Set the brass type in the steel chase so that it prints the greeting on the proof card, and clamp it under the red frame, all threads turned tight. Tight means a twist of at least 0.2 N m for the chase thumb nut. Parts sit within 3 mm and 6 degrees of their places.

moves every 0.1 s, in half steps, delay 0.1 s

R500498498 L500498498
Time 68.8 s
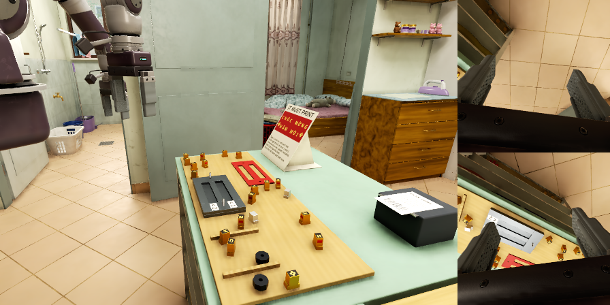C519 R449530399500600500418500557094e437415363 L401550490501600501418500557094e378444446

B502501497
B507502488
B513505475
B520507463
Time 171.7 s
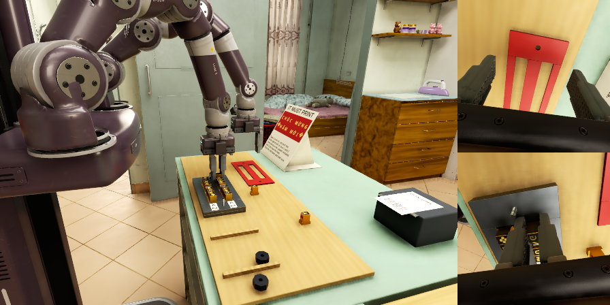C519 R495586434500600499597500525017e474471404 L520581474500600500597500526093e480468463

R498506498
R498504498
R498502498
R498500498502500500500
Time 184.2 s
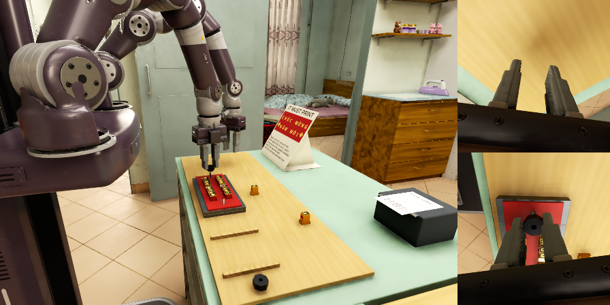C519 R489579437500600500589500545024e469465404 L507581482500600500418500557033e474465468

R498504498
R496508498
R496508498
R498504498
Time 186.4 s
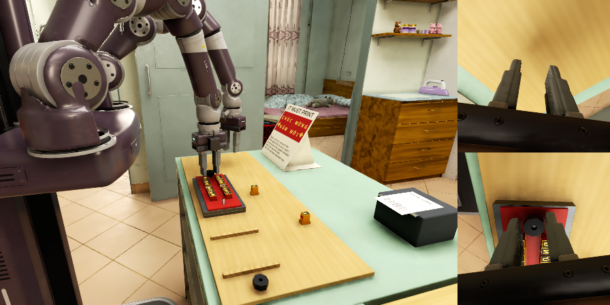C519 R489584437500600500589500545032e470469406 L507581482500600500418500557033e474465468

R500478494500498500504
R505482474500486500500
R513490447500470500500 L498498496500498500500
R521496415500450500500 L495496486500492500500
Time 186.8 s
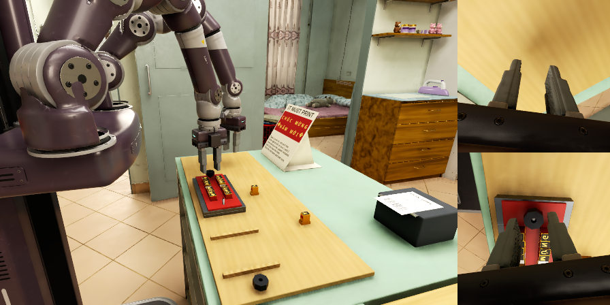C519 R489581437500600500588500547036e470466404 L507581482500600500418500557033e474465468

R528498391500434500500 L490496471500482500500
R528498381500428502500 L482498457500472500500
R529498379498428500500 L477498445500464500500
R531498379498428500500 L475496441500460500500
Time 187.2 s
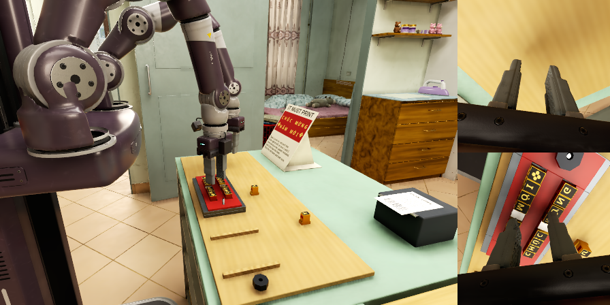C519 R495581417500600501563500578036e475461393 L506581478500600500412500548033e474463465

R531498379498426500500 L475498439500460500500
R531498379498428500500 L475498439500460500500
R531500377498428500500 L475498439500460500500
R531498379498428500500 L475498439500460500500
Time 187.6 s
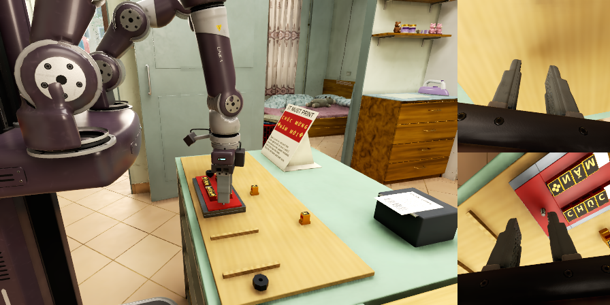C519 R501581392500600501514499599036e482459377 L501581465500600500402500521033e473460457

R533498380498426498500 L475498439500460500500
R533498380498426498500 L475498441500460500500
R531500379498428500500 L475498443500460500500
R531500379498428500500 L475498441500460500500
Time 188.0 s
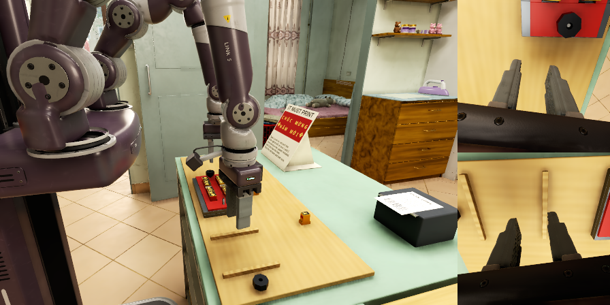C519 R509581363500600502455499589036e488458359 L495581450500600501401500487033e472458449

R530500381496430498500 L475498443498460500500
R523506403496442498500 L479498453498468500500
R518512433496460500500 L486498467500478500500
R510508464496478500500 L493498484500488500500
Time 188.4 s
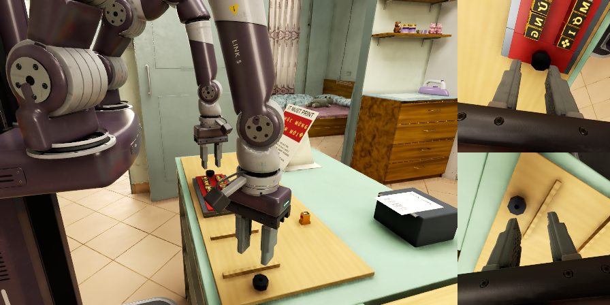C519 R515582339500600502418499557036e491461343 L490581438500600501408500460033e470457440

R505502488 L496500496
R500498498
hold
hold
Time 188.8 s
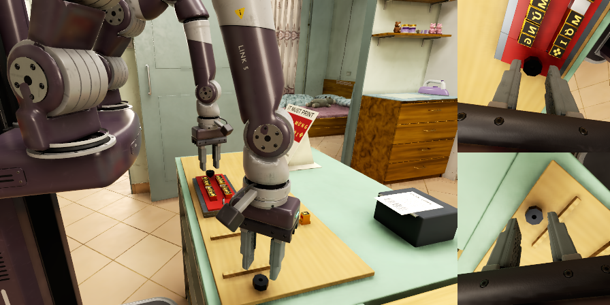C519 R517583335500600500412500548036e492462340 L490581436500600501411500455033e470457438

hold
R498498502
R498498504
hold
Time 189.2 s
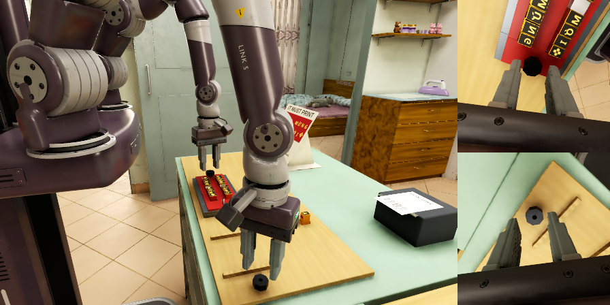C519 R517583334500600500413500549036e492462340 L490581436500600501410500455033e470457438

hold
hold
R498506502
R498516502
R498526502
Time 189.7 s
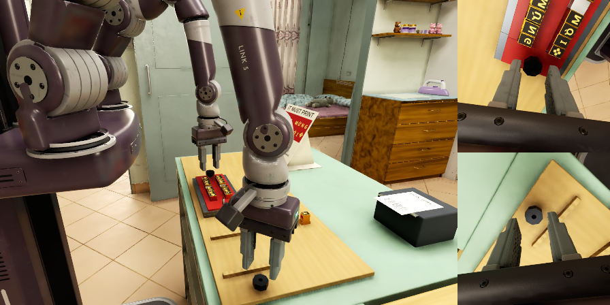C519 R517584335500600500413500549036e492463341 L490581436500600501410500455033e470457438

R500528502
R498522502
R498510502500498500464
hold
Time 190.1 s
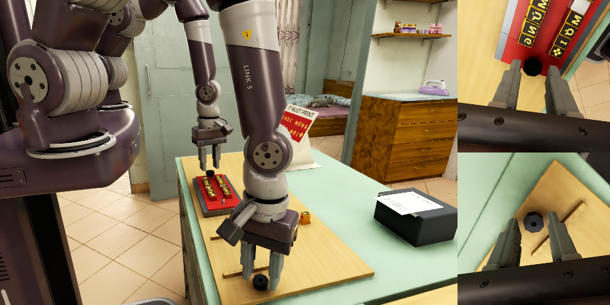C519 R517590335500600500413500549036e495467340 L490581436500600501410500455033e470457438

R498500502
hold
R498496502
R498474500
R498450504500498498500
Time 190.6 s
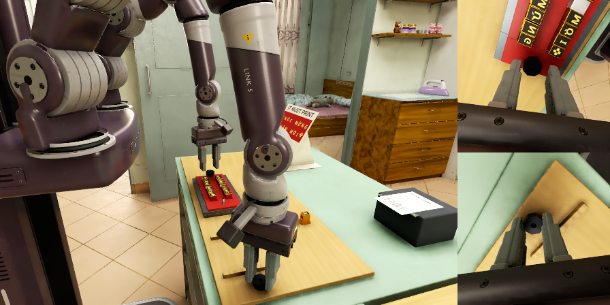C519 R517590335499600500412500548024e495468340 L490581436500600501410500455033e470457438

R491442524500482500500
R485448549500460500500
R478468579500436500500
R470488603502416502500
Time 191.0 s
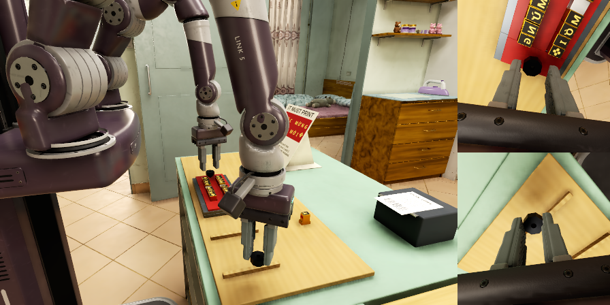C519 R516579340500600499406501535024e489458345 L489581436500600501410500455033e470457438

R468498614502406502500
R468498614502406500500
R466498614504406500500
R466498612504406502500
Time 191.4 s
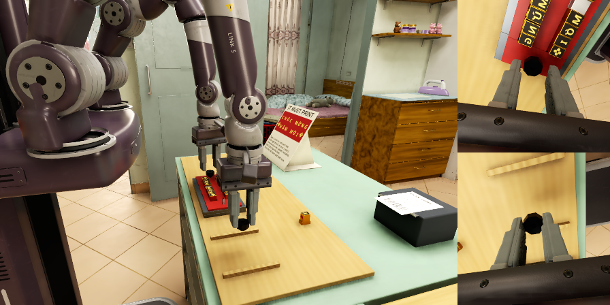C519 R510578360500600499402500479024e486456360 L490581436500600501410500455033e470457438

R466500614502406502500
R466500610502410502500
R471502591504424500500
R478506567504444500500 L498498500
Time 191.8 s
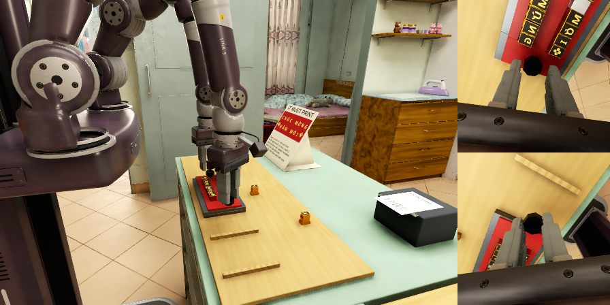C519 R503578387500600498445499417024e481456376 L490581436500600501410500455033e470457438

R488504535502472502500
R497500512502490500500
R500500502502498500500
R498500500
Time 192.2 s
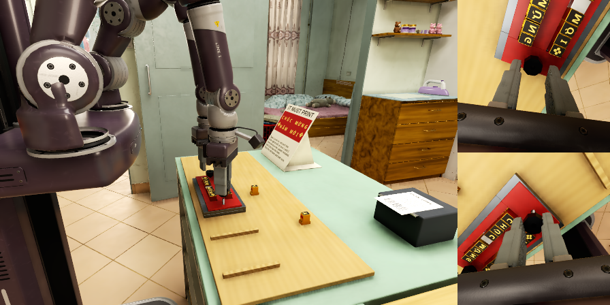C519 R500579396500600500468500405024e480457382 L490581436500600501410500456033e470457438

hold
L498500500
R498502500 L498508500500496500500
R498506500 L500516500500494500500
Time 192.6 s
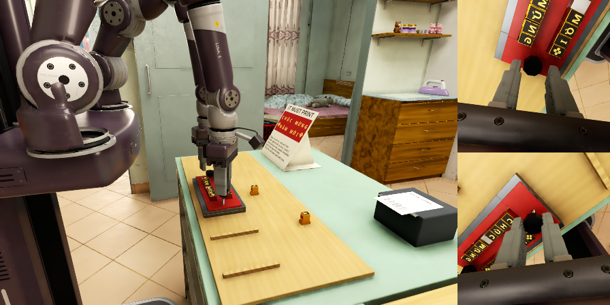C519 R500579396500600500468500405024e480457382 L489581436500600501411500455033e470457438

R498506500 L500516500
R498504500 L500512500
R498504500 L498506500
R498506500
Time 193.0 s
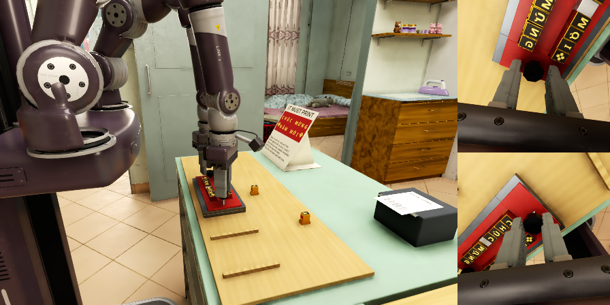C519 R500581396500600500468500405024e481459382 L490584436499600500412500453033e472460438

hold
hold
hold
R498504500
R498508500
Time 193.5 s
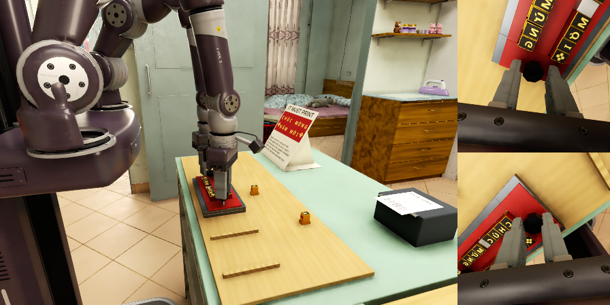C519 R500581396500600500468500405024e481459383 L490585436499600500412500453033e472460438

R498510500
R498508500
hold
hold
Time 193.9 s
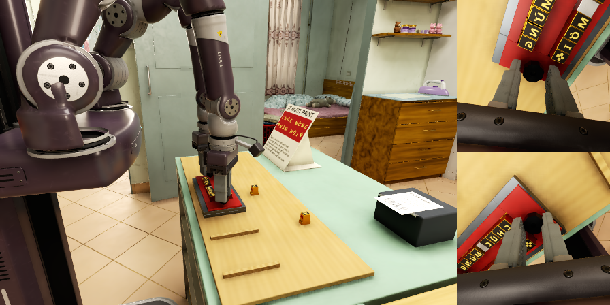C519 R500584396500600500468500405024e482461383 L490585436499600500412500453033e472460438

L500500500
L500500500500498500467
hold
hold
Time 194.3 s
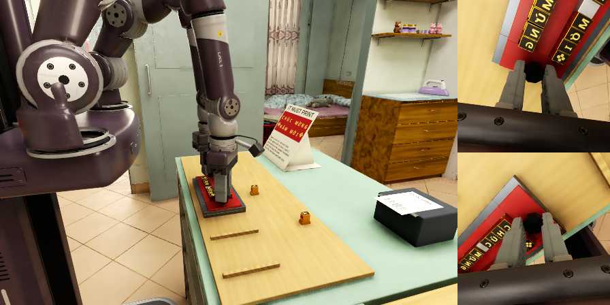C519 R500584396500600500468500405024e482461383 L490585436499600500412500452024e472460438

hold
R496500500500506500500 L498498500500506500500
R496502500500538500500 L498500500498538500500
R498502500500574500500 L498502500498574500500
R496502500500598500500 L498502500500598500500
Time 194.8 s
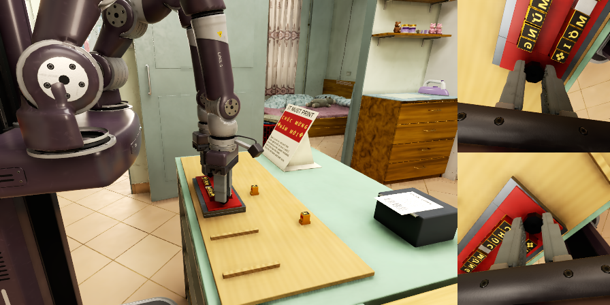C519 R500584396500600500457500410024e482461383 L490585436500600500407500463024e472460438

R496502500500612500500 L498502500500610500500
R496502500500618500500 L498502500498616500500
R496502500498618500500 L498502500498616502500
R496502500500618500500 L498502500500616502500
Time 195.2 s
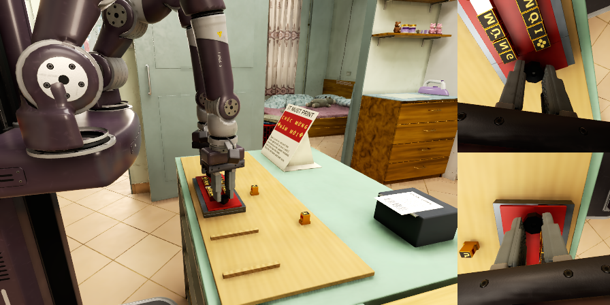C519 R500584396500600500406500467024e482461383 L490585436500600500408500540024e472460438

R496502500500620500500 L498500500500618500500
R496500500500620502500 L498500500498618502500
R496500500500618502500 L498500500498616502500
R496500500500618500500 L498500500500616500500
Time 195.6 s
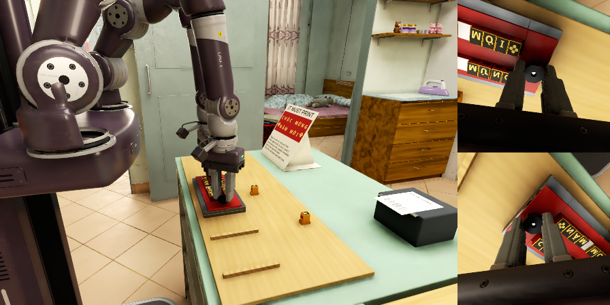C519 R500584396500600500414500551024e482461384 L490585436500600500471500596024e473460438

R496500500500618500500 L498500500500616500500
R494500500500620500500 L498500498498616500500
R494500500500620500500 L498500498498616500500
R494500500500620500500 L498500498498618500500
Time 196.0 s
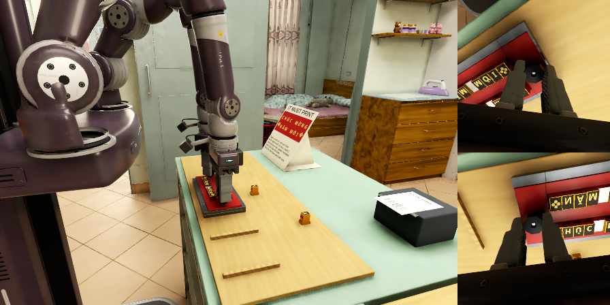C519 R500584396500600500484500599024e482461384 L490585436500600500554500584024e473460438

R494500502500618500500 L498500498498616500500
R494498502500618500500 L498500498498616502500
R496498502500618500500 L498500498498616502500
R496498502500618500500 L498498498498616500500
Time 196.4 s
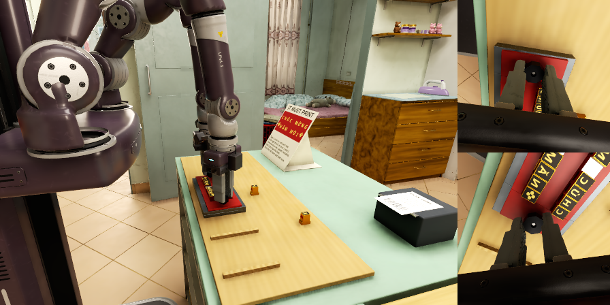C519 R500584396500600500565500576024e482461384 L490585436500600500599500513024e473460438

R496498502502618500500 L498498498498614500500
R496498502502620500500 L498498498498616500500
R496498502500616500500 L498498498498614500500
R496498502500606500500 L498498498498606500500
